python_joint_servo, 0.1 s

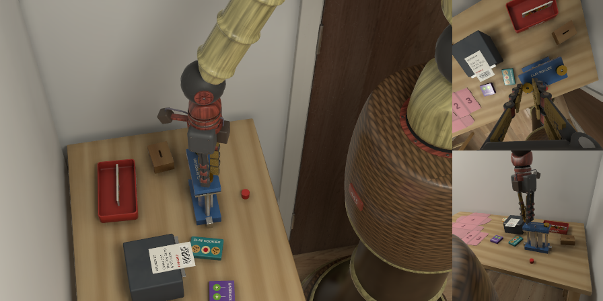R joints 16 15 42 98 0 26 -166, 496 -130 176, -1 0 -100, -50 -87 0, 23. Torso joints 394. Camera 749 713 1359, -21 -59 -78, -95 32 0
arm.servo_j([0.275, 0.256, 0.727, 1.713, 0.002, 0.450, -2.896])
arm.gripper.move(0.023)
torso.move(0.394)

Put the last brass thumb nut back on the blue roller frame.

arm.servo_j([0.277, 0.259, 0.731, 1.712, 0.001, 0.438, -2.897])
arm.gripper.move(0.000)
